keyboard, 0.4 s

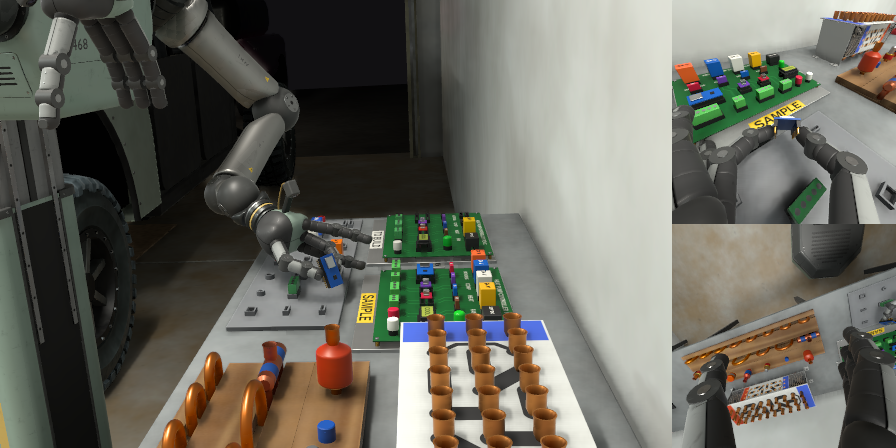R -252 74 788, 0 100 0, 37 0 93, 126, tips 0 -75 145, 23 74 147, 0 74 147, -23 74 147. L -41 392 1142, 65 38 -66, -72 1 -70, 22, tips 0 22 145, 23 -97 133, 0 -18 146, -23 -88 141. Base. Camera 448, -2 27 96, 100 6 0

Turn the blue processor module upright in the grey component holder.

L> a1 f12 k1 x16
